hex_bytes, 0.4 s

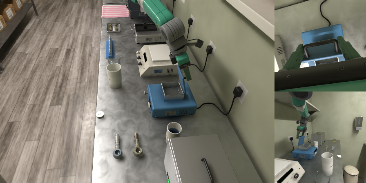R 219 557 715, 39 92 4, 10 0 -100, 78. Camera 771, 0 69 72, 100 0 0

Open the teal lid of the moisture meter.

8BF7FB8607FC79B7F1517
